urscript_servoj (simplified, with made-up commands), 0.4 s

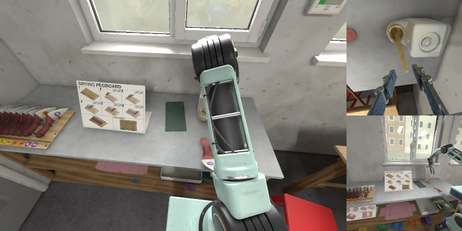R joints -18 53 -24 69 -5 57 86, 669 -57 205, 8 -39 -92, 98 18 0, 46. Torso joints 409. Base. Head 6 49. Camera -3 143 762, 66 7 -75, 10 -99 0
servoj([-0.3171, 0.9216, -0.4187, 1.2092, -0.0935, 1.0029, 1.5052])
rq_move(170)
set_torso([0.409])
set_base([0.000, 0.000, 0.0000])
set_head([0.1011, 0.8516])

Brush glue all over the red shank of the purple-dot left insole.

servoj([0.0877, 0.9778, -0.1586, 0.9643, 0.2043, 1.2328, 1.1443])
set_head([0.0982, 0.8502])
